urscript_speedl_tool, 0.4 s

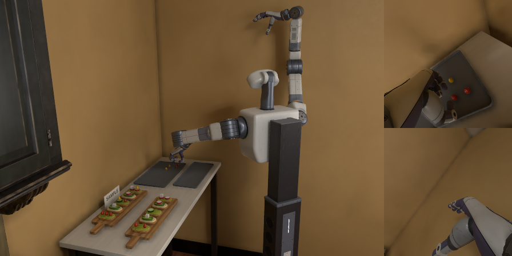R 429 -85 2134, -58 72 38, -59 -69 43, 96, tips 15 -12 123, 21 106 124, 4 106 125, -13 107 122, -28 104 102. L -130 830 2220, 0 100 0, 97 0 -23, 15, tips 17 -26 107, 17 -68 108, 7 -43 74, -10 -41 67, -21 -39 59. Base. Camera 871, -1 25 97, 100 2 0

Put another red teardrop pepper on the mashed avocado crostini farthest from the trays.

speedl(in_tool([0.000, 0.000, 0.000, 0.00, 0.00, 0.00]), a=5) # right
rq_move(0) # right
set_thumb([0.000, 0.000, 0.000]) # right
set_index([0.000, 0.000, 0.000]) # right
set_middle([0.000, 0.000, 0.000]) # right
set_ring([0.000, 0.000, 0.000]) # right
set_little([0.000, 0.000, 0.000]) # right
speedl(in_tool([-0.003, -0.005, 0.033, 0.00, 0.00, 0.00]), a=5) # left
rq_move(215) # left
set_thumb([0.000, 0.000, 0.000]) # left
set_index([0.000, 0.000, 0.000]) # left
set_middle([0.000, 0.000, 0.000]) # left
set_ring([0.000, 0.000, 0.000]) # left
set_little([0.000, 0.000, 0.000]) # left
set_base([0.000, 0.000, 0.000])
